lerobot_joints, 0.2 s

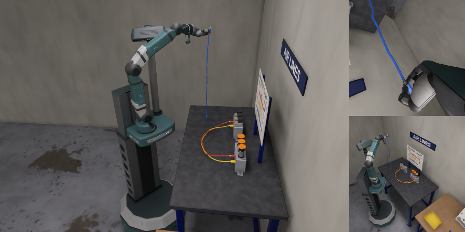R joints -79 -13 77 37 -115, 191 479 723, 70 71 9, -61 66 -44, 3, tips 19 34 105, 19 58 107, 6 45 63. Torso joints 620. Base. Camera 1401 -788 1190, -67 52 -53, 63 77 -5
{"j1.pos": -78.9, "j2.pos": -12.6, "j3.pos": 77.0, "j4.pos": 36.8, "j5.pos": -114.6, "grip.pos": 3, "thumb_x.pos": 18.5, "thumb_y.pos": 34.0, "thumb_z.pos": 105.4, "index_x.pos": 18.6, "index_y.pos": 58.0, "index_z.pos": 107.4, "middle_x.pos": 6.4, "middle_y.pos": 45.2, "middle_z.pos": 62.9, "t1.pos": 620.1, "forward.pos": 0.0, "left.pos": 0.0, "turn_left.pos": 0.0}

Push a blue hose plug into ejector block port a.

{"j1.pos": -78.9, "j2.pos": -12.6, "j3.pos": 77.0, "j4.pos": 36.9, "j5.pos": -114.6, "grip.pos": 0, "thumb_x.pos": 19.5, "thumb_y.pos": 48.1, "thumb_z.pos": 98.3, "index_x.pos": 22.7, "index_y.pos": 39.1, "index_z.pos": 93.4, "middle_x.pos": 6.5, "middle_y.pos": 45.2, "middle_z.pos": 63.0, "t1.pos": 620.2, "forward.pos": 0.0, "left.pos": 0.0, "turn_left.pos": 0.0}
